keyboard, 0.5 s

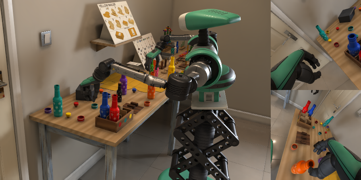R 146 600 1944, 0 100 0, -80 0 -59, 50, tips 15 14 124, 24 79 125, 6 80 125, -10 40 66, -22 39 59. L -185 579 1340, -1 100 0, 84 1 -55, 13, tips 15 -33 124, 24 -61 125, 6 -61 125, -10 -40 66, -21 -40 59. Base. Camera 822, 2 36 93, 100 -5 0

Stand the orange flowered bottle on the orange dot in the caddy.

R> d4 w6
